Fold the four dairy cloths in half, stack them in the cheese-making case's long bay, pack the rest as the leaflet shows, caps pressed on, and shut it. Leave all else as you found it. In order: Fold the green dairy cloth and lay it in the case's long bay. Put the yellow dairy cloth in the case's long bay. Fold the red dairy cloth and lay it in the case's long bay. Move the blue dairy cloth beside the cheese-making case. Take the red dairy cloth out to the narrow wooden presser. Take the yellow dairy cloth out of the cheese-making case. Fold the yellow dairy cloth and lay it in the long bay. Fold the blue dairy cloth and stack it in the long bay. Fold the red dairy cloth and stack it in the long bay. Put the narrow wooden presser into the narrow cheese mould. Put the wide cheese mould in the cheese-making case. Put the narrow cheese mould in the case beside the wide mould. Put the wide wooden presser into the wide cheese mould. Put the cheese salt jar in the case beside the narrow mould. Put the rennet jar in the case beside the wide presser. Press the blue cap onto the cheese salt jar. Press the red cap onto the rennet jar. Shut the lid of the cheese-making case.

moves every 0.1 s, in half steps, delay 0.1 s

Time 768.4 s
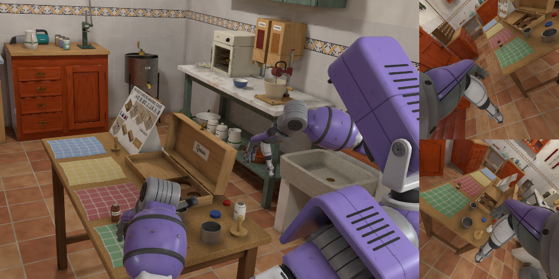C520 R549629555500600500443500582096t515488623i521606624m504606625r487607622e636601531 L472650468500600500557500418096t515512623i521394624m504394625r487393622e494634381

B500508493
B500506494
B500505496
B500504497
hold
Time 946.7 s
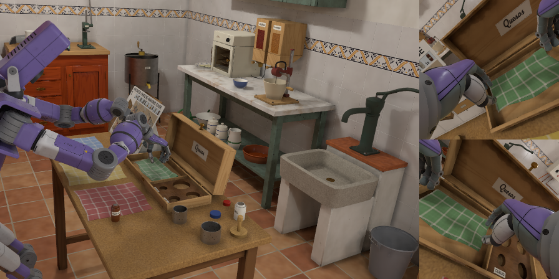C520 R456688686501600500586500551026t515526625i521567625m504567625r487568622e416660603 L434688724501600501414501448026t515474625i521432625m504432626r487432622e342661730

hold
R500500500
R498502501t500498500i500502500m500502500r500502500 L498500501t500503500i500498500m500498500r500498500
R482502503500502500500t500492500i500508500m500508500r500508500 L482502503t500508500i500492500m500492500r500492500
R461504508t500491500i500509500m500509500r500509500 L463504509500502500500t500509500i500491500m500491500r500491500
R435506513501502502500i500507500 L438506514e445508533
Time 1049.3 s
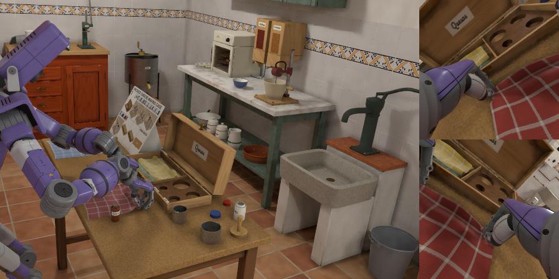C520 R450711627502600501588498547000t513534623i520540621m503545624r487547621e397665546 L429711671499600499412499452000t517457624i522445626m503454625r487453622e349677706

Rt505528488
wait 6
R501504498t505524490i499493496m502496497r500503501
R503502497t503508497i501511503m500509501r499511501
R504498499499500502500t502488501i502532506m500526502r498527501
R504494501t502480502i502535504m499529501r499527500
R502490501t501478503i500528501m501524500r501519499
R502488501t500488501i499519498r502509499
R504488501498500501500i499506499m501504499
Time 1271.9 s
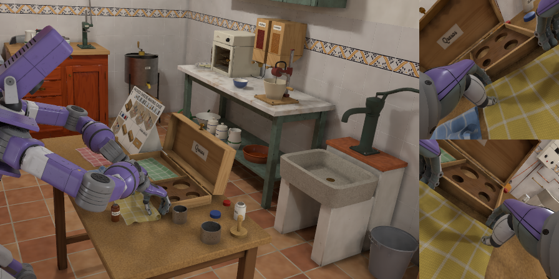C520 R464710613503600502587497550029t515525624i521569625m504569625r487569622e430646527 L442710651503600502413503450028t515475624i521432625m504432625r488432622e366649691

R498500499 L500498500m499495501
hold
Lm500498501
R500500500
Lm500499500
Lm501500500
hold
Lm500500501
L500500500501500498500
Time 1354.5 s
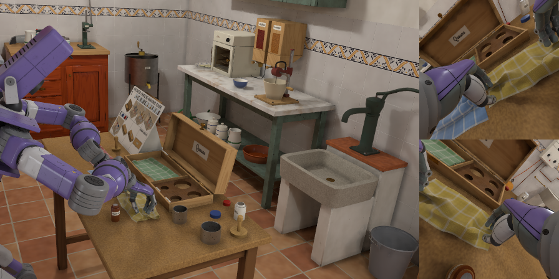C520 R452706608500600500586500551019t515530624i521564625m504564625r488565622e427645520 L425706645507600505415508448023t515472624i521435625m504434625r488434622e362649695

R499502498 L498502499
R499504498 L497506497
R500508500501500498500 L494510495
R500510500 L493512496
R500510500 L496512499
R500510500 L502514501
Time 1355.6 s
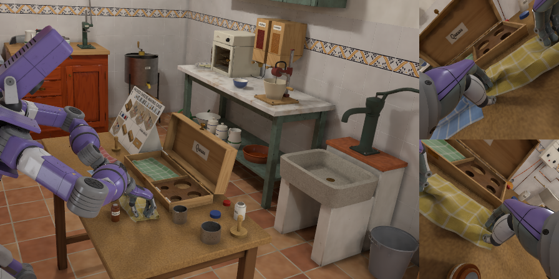C520 R452710607501600500586499551019t515530624i521564625m504564625r488565622e427647520 L425711645507600505415508448024t514473624i521435625m504434625r488434622e361652694

Lt501498500
Li500499500
Lt502497500
hold
hold
R502500501 Lt502497500
hold
Lt503496500
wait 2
R502502501t500504501i500495500m500495500r500494500 L506508505t501493500i500505500m500505500r500505500
L508508506
Rt500504500i500495500m500495500r500494500 L509510508i500506500m500505500r500505500
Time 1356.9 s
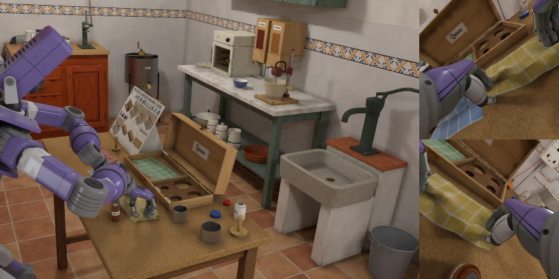C520 R452710608502600500586498551018t515530624i521563626m504563626r488564622e427647520 L425711645506600504415508448023t514474625i521435626m504435625r488435622e361652694

R502500501t500506500i500494500m500494500r500494500 L509510508501500498500t501489499i500506500m500505500r500505500
Rt500506500i500495500m500495500r500494500 L509512510t502487499i500506500m500505500r500505500
Rt500505500i500494500m500494500r500494500 L511512509i500506500m500505500r500505500
R502502501t500506500i500494500m500494500r500494499 L509512510t502482498i500506500m500506500r500505500
Rt500507499i500494499m500494499r500494499 Lt502480498i500506500m500506500r500505500
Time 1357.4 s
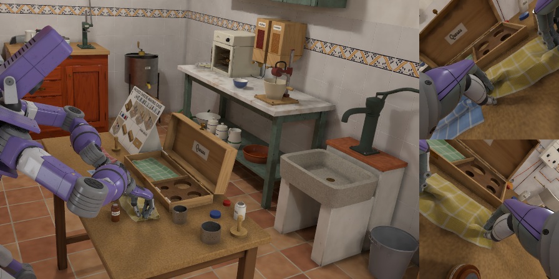C520 R452710608502600500586498551002t515538625i521555626m504555626r488554622e427647520 L427710646507600504414507449019t513478627i521444626m504444626r488443622e361651694

Rt500508499i500492498m500493499r500495500 L507512508t502478498i500507499m500506500r500505500
R502502501500500500500t501510497i499493498m500496498 Lt502480497i500506498m500506499r500506500
Rt502523491i498486495m501493496 Lt502480497r500505500
Rt504535484i497479491m501490494 L504510505t503475493i499506498m500503498e502496499
Rt504537481i498479490m501489494 Lt504467487i498512495m501505497
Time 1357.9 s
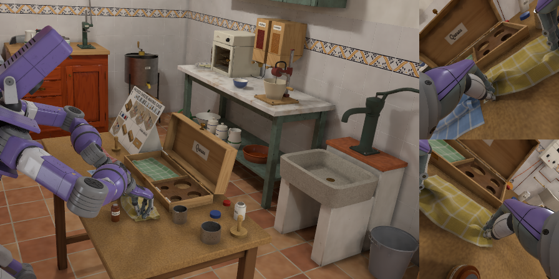C520 R452710608502600501586498551000t515538626i521551626m504551626r487547622e427647520 L427710646507600504414508449000t514466627i521453624m504452625r488451622e362651694

Lt505458481i497518491m501509496
Lt505462482
Rt504536482 Lt505465483m501509495
hold
Lt505466483i496518491m500510495
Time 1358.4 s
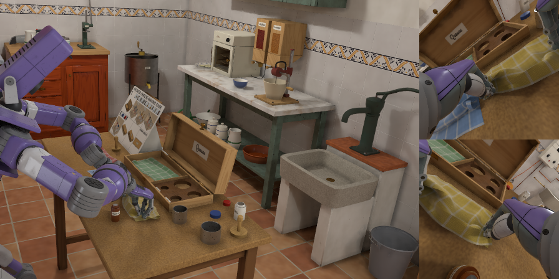C520 R452710608502600501586498551000t515540625i521550626m504549625r487547622e427647520 L428711647507600504415509449000t514455625i522453624m505453625r488453622e362651694

hold
Li496518491m498510495
L500500500t503477490i498508497m498502498r499495500
R502500499 L500496500t501503498i499493500m498489500r499487501
R502496499 L501490502t502517500i500482502m499478501r499476502
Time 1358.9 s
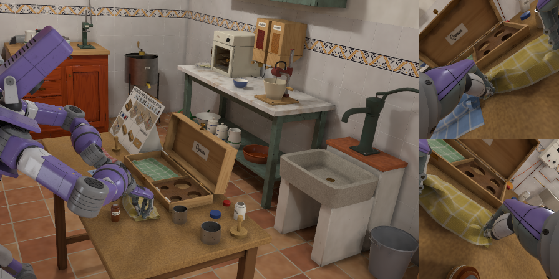C520 R452710608502600501586498551000t515540625i521550626m504549625r487547622e427647520 L427711647507600505415509449000t514455625i522452625m505452625r487450622e362651694

R500492500 L502484499i501481500m499480500r500482500
R500490500e504488499 L502482499t501518501i500485501m500488500r501490499
R502490499 L502482501i499492499m500495499r501497498
R502490501 L503482503
R502490501 L503482503m500499500
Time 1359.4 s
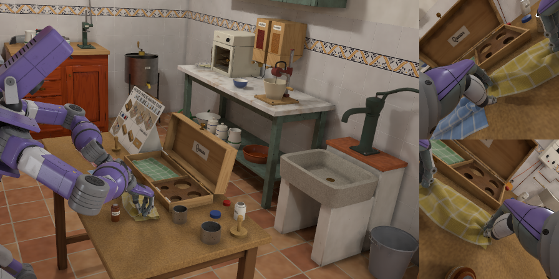C520 R453707608502600501586498551000t515540625i521551626m504549625r487547622e427645520 L428707647508600505415509449029t515475625i521431626m504431625r487430622e362649695

R502488501 L505484503
R502490501 L505488503
R502492501 L505492503
L505494503
hold
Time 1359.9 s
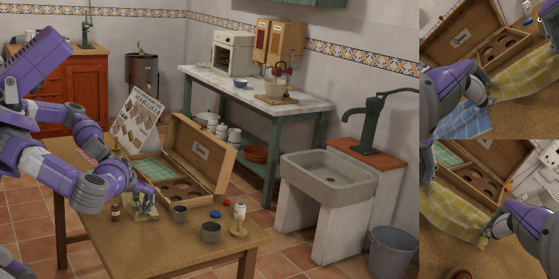C520 R453705608502600501586498551000t515540625i521551626m504549625r487547622e427644520 L429703648507600505415509449031t515476625i521430625m504430625r487429621e362647696

R500500500
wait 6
R501496502
R501490504
R504482507
R507480510
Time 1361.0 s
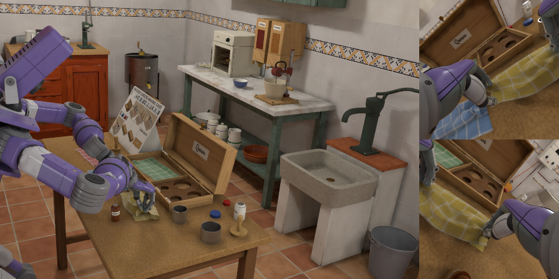C520 R453703609502600501586498551000t515540625i521551626m504549625r487547622e428644521 L429703648507600505415509449031t515476625i521430625m504430625r487429621e362647696

R510478512
R510476512
R507476510
R507478510
R506484507
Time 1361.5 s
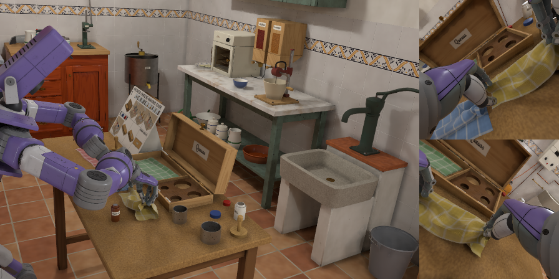C520 R456697612502600501586498551000t515540625i521551626m504549625r487547622e429642523 L429703648507600505415509449031t515476625i521430625m504430625r487429621e362647696

R503490503
R501496502
hold
hold
hold
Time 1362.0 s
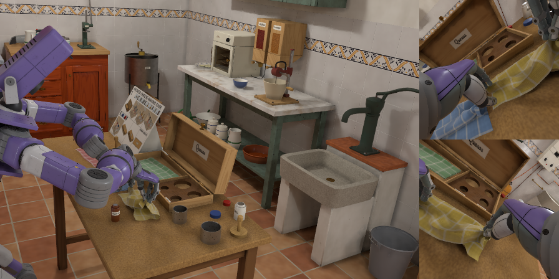C520 R456695613502600500586498551000t515540625i521551626m504549625r487547622e430642524 L429703648507600505415509449031t515476625i521430625m504430625r487429621e362647696

hold
L498502499499500502500t500496499i500502500m500503500r500502500
L495506497t500494499i500501500m500501500r500504500
L494510495497500505500t501486497i500506499m500503499
L492512494497500505500t500501500i500501500m500501500
L492512494495500506500t501493498i500505499m500503499r500503500
L492514494495500506500t499506502i500500501m500501501r500500501
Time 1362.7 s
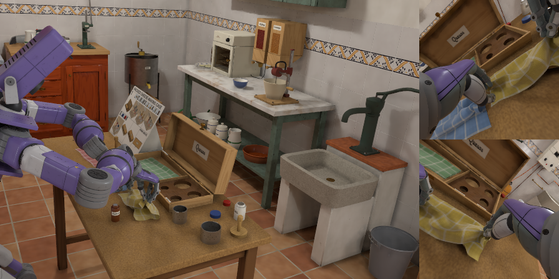C520 R456695613502600500586498551000t515540625i521551626m504549625r487547622e430642524 L428705647504600503414505448019t516467623i521434625m504433625r488433621e362648695

L495516497497500505500t500497500i500501500m500501500r500503500e501500498
L499518498499500504500t499505502i500498501r500499500
L504518501499500502500t500503500i500499500
L505518503499500502500
L506514507
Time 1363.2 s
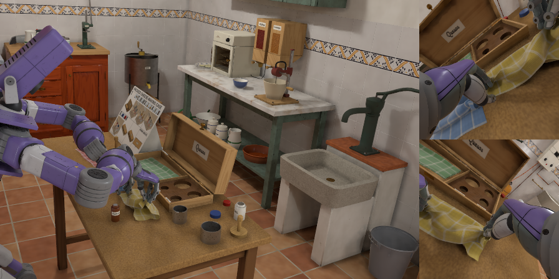C520 R456695613502600501586498551000t515540625i521551626m504549625r487547622e430642524 L427709646500600501414501448022t515471625i521434625m504434625r488434622e362649695

L506512505
L505510503m500498501
L502510501
Li501496501m500495502
Li501494502m500494503
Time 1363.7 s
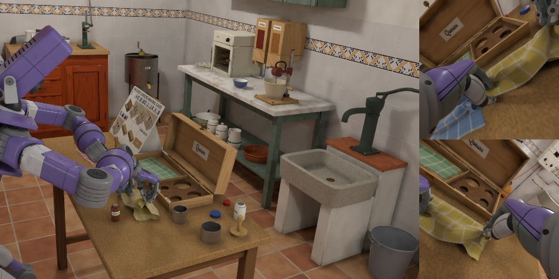C520 R456695613502600501586498551000t515540625i521551626m504549625r487547622e430642524 L428711647500600501414501448020t515473624i521437624m504437624r487433622e362650694

hold
Li501493502m500493503
L502510501t500498500i500498501m500498502r500503500
Lt500496501i500502501m500502502r500505500
Lt500496500i500502500m500502501r500505500
Lt500495500i500503501m500503501r500505500
Lt500493499i500503500m500504500r500505500
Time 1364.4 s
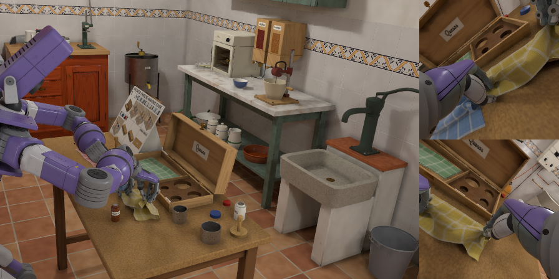C520 R456695613502600501586498551000t515540625i521551626m504549625r487547622e430642524 L428711647500600501414501448016t515471625i521440625m504439625r487438622e362650694

Lr500505500
Lt500493499i500505500m500504500r500505500
Lt501493499m500504500r500505500
Lt501492499i500505500m500504500r500505500
Lt500495500i500504500m500504500r500505500
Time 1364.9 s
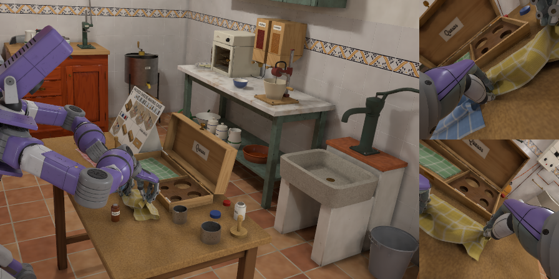C520 R456695613502600501586498551000t515540625i521551626m504549625r487547622e430642524 L429711647500600500414501448005t515465624i521445626m504445625r487446622e362650694

Lt500494500i501500500m500504500r500506500
Lt500494499m500504500r500505500
Lt500492499i500500499m500505500
Lt500492497i500506498m500501499
Lt502480493i499513496m500503498
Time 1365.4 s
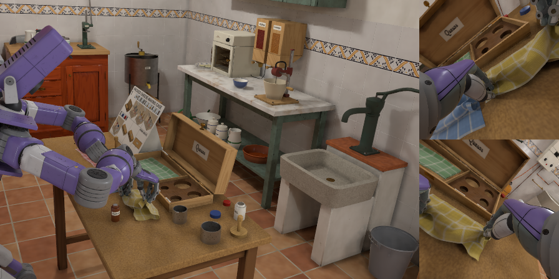C520 R456695613502600501586498551000t515540625i521551626m504549625r487547622e430642524 L428711647500600500414500448000t515463625i521444626m504452625r487453622e362650694

Lt504469485i499520492m500506496
Lt504469484i498520491m501507496
Lt504473486i498519491m501507496
hold
Li497519491
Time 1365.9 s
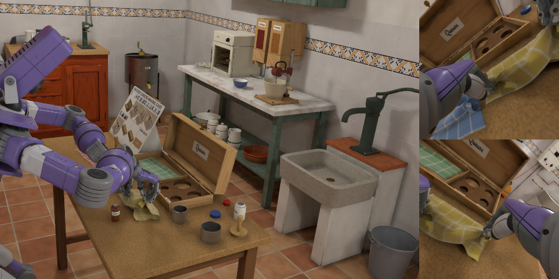C520 R456695613502600500586498551000t515540625i521551626m504549625r487547622e430642524 L429711648501600501415501448000t515452622i523447626m505452624r487453622e362650694

hold
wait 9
L497506497t503480489i498516492m500504497r500498500
L494504495t502497497i499503498m500494500r499490501
L494500495t500516502i499490500m500486502r500485500
L494496495t500522503i498485500m500484502r500484500
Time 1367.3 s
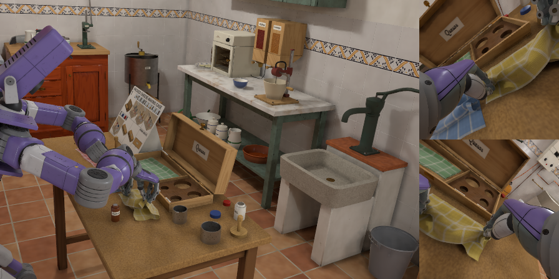C520 R456695613502600500586498551000t515540625i521551626m504549625r487547622e430642524 L428711647500600501415501448000t515452621i523446625m504451624r487450622e362650694

L497492497501500498500t500521503i499485500m500488501r501490499
L497488497503500495500i500491500m500491500r500491500
L495490497502502493500i500497500
L495492497503502495500r500496500
L495496497503500497500
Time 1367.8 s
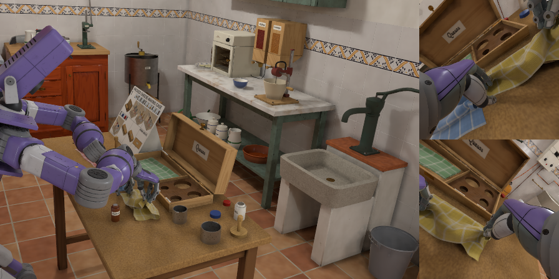C520 R456695613502600501586498551000t515540625i521551626m504549625r487547622e430642524 L427709646503600502414504449028t515474624i521431625m504433625r487432622e362650695

L498498499501500498500
hold
L500500500
hold
hold
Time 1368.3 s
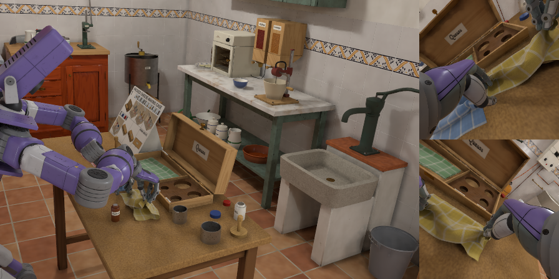C520 R456695613502600500586498551000t515540625i521551626m504549625r487547622e430642524 L427708646505600503414506449029t515475624i521431625m504432625r488430622e362650695

hold
L501502502t500498500i500501500m500501500r500502500
L502504501501500498500t500491498i500505499m500502499
L505508503t500498500i500501500m500501500r500502500
L505510503501500498500t500492498i500505499m500503499
L505510503t500503501i500500501m500501501
